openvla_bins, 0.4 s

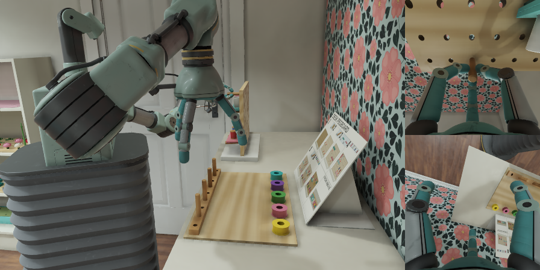R -1 15 624, 5 96 26, 38 -26 89, 142, tips 0 -82 147, 71 41 147, -71 41 147. L 144 -210 1590, 98 3 -20, 19 24 95, 12, tips 0 15 146, 13 -7 145, -11 -6 145. Base. Camera 530, -5 -96 -26

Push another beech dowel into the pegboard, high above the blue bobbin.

128 128 128 128 128 128 255 128 128 128 128 128 128 128 128 128 128 128 128 128 128 128 51 128 136 128 136 124 128 119 123 128 128 128 128
